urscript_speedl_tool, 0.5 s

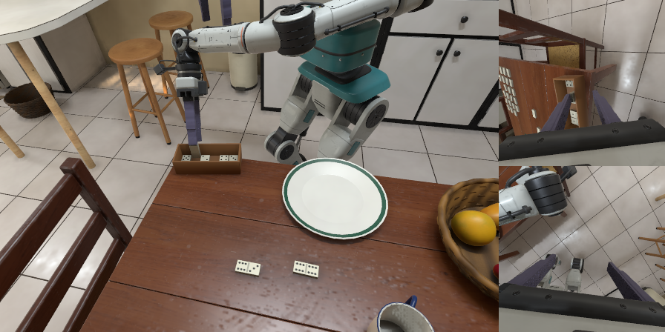R -112 300 893, 0 100 0, -54 0 84, 128. L -176 516 613, 1 85 -53, -1 53 85, 55. Camera 567, -3 72 70, 100 4 0

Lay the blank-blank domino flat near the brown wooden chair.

speedl(in_tool([0.000, 0.000, 0.000, 0.00, 0.00, 0.00]), a=5) # right
rq_move(0) # right
speedl(in_tool([0.001, -0.027, -0.022, -0.48, 0.00, 0.00]), a=5) # left
rq_move(146) # left
